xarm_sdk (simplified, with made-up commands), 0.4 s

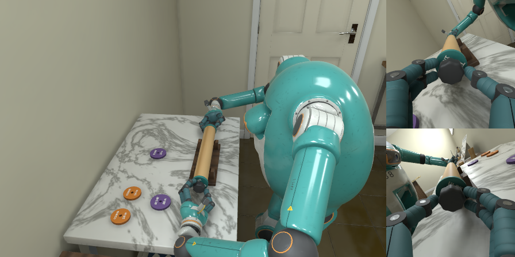R 331 -208 50, 1 100 1, 91 -1 -42, 37, tips 0 -26 145, 12 27 146, -12 29 146. L 339 199 52, -1 -100 1, -83 0 -56, 38, tips 0 29 145, 12 -26 147, -12 -26 147. Base. Camera 235 934 721, 13 -85 -51, -99 -14 -3
right.set_servo_cartesian([331.5, -207.8, 50.4, -89.1, -65.1, -1.4])
right.set_gripper_position(250)
right.move_thumb(0.0, -26.3, 144.9)
right.move_index(11.5, 27.2, 146.4)
right.move_middle(-11.5, 28.7, 146.4)
left.set_servo_cartesian([339.1, 198.6, 52.2, -88.6, -56.2, 178.3])
left.set_gripper_position(258)
left.move_thumb(0.0, 29.1, 145.3)
left.move_index(11.5, -26.1, 146.6)
left.move_middle(-11.5, -26.4, 146.9)
base.move(0.0, 0.0, 0.0)

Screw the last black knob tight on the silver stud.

right.set_servo_cartesian([331.4, -207.8, 50.9, 89.4, -63.6, -180.2])
right.set_gripper_position(258)
right.move_thumb(0.0, -28.5, 144.9)
right.move_index(11.5, 27.4, 146.3)
right.move_middle(-11.5, 27.8, 146.4)
left.set_servo_cartesian([338.9, 197.8, 52.4, 87.3, -72.4, 2.0])
left.set_gripper_position(262)
left.move_thumb(0.0, 28.3, 145.3)
left.move_index(11.5, -28.0, 146.8)
left.move_middle(-11.5, -26.8, 145.9)
